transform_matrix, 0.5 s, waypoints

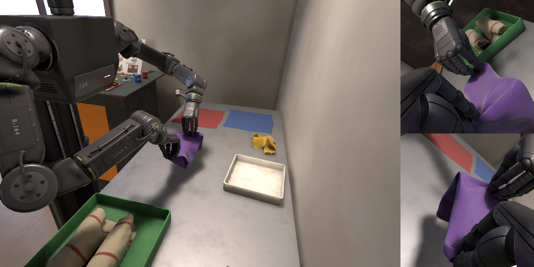R 353 16 932, 2 8 -100, 26 96 9, 0, tips 11 31 106, 17 43 106, 2 39 106, -11 38 102, -24 40 92. L 382 140 967, 0 -11 -99, -6 99 -11, 0, tips 13 -28 105, 18 -41 105, 5 -40 106, -11 -38 102, -23 -40 92. Base. Camera 627 -608 1383, -21 85 -48, 97 26 3
right matrix: -0.965 0.259 0.024 0.353 0.261 0.962 0.083 0.016 -0.002 0.086 -0.996 0.932; gripper: 0.000; thumb: 0.011 0.031 0.106; index: 0.017 0.043 0.106; middle: 0.002 0.039 0.106; ring: -0.011 0.038 0.102; little: -0.024 0.040 0.092
left matrix: -0.998 -0.058 0.004 0.382 -0.058 0.992 -0.107 0.140 0.002 -0.108 -0.994 0.967; gripper: 0.000; thumb: 0.013 -0.028 0.105; index: 0.018 -0.041 0.105; middle: 0.005 -0.040 0.106; ring: -0.011 -0.038 0.102; little: -0.023 -0.040 0.092
base: 0.000 0.000 0.000

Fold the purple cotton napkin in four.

right matrix: -0.968 0.251 0.023 0.351 0.252 0.964 0.082 0.027 -0.001 0.085 -0.996 0.932; thumb: 0.016 0.061 0.092; index: 0.016 0.027 0.099; middle: 0.004 0.031 0.101; ring: -0.011 0.039 0.102; little: -0.023 0.041 0.092
left matrix: -0.997 -0.081 0.006 0.380 -0.081 0.992 -0.095 0.152 0.002 -0.095 -0.995 0.966; thumb: 0.016 -0.055 0.093; index: 0.016 -0.026 0.098; middle: 0.004 -0.032 0.101; little: -0.023 -0.041 0.092
